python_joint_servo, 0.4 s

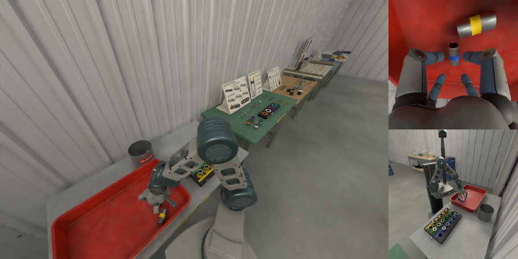R joints 44 -111 16 131 10 15 -19, 378 199 865, 27 20 -94, 12 96 24, 63, tips 0 -41 158, 41 0 158, 0 41 158, -41 0 157. Torso joints 577. Base. Camera 19 129 1561, 72 -31 -63, -39 -92 0
arm.servo_j([0.769, -1.933, 0.278, 2.292, 0.180, 0.267, -0.329])
arm.gripper.move(0.063)
arm.move_thumb(0.000, -0.041, 0.158)
arm.move_index(0.041, 0.000, 0.158)
arm.move_middle(0.000, 0.041, 0.158)
arm.move_ring(-0.041, 0.000, 0.157)
torso.move(0.577)
base.move(0.000, 0.000, 0.000)

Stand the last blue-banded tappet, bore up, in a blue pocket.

arm.servo_j([0.762, -1.915, 0.347, 2.308, 0.153, 0.172, -0.380])
arm.move_ring(-0.040, 0.000, 0.157)
